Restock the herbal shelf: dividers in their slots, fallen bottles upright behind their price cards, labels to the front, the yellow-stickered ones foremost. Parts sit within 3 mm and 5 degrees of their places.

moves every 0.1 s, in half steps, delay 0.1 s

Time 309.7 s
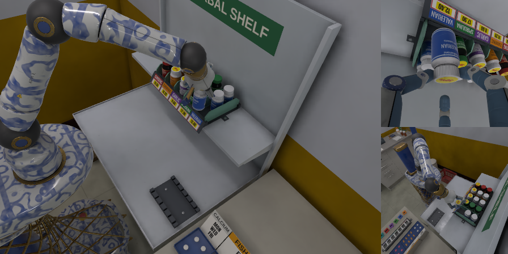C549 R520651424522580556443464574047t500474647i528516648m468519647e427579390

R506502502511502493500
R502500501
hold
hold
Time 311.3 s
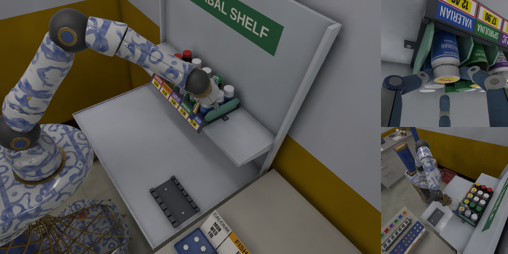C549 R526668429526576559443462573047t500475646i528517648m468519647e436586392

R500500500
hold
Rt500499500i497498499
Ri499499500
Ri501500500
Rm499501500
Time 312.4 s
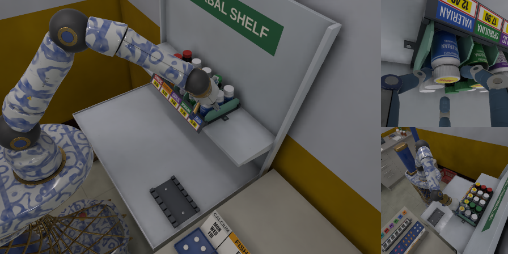C549 R526668429526576559443462573058t500468647i532519648m464521647e436586392

R500498500i500500499m502499500
R498488496m503498500
R494478492i499500500m503498500
R479466491497506500500m503498500
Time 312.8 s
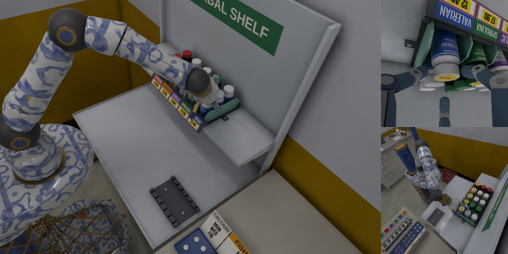C549 R526666428526576559443462573061t500463647i533519647m465520647e436585392

R464456491494512501500
R438454493490522502500
R417456497486530504500
R403456501485534506500
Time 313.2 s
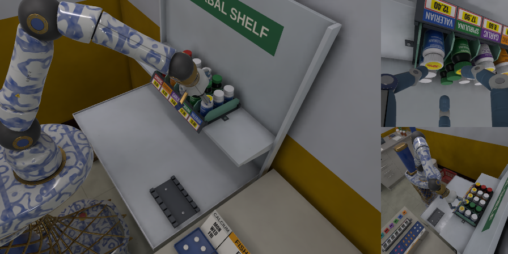C549 R516657426532580551454466582059t500463647i532519647m468519647e424577390

R403460501484534507500
R415466500486532507500
R432474501489526507500
R452482502492518506500
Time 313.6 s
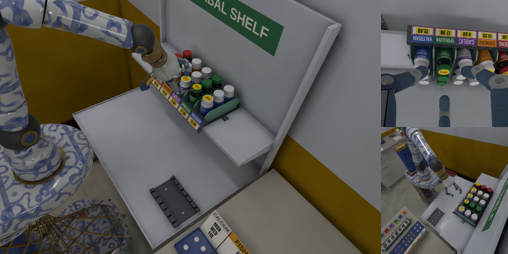C549 R496649426540585535476473593059t500463647i532519647m468519647e401568381

R473488501495512503500
R487494500
hold
hold
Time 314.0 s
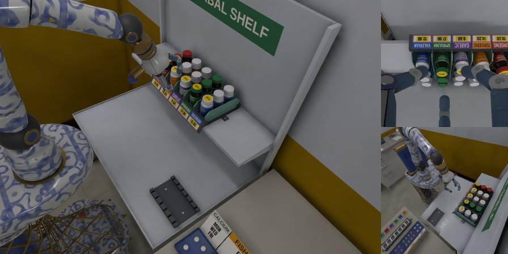C549 R491647426540587529484475596059t500463647i532519647m468519647e396567375

hold
hold
hold
hold
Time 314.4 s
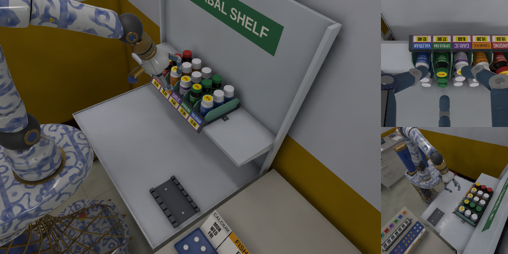C549 R491647427540587529484475596059t500463647i532519647m468519647e396567375

hold
hold
hold
hold
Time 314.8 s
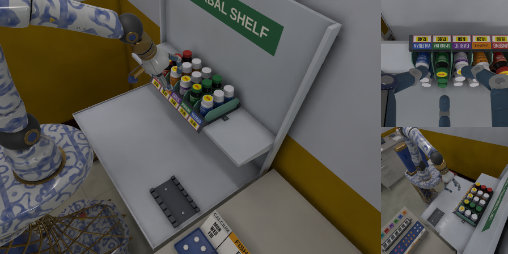C549 R491647427540587529484476596059t500463647i532519647m468519647e396567375

done
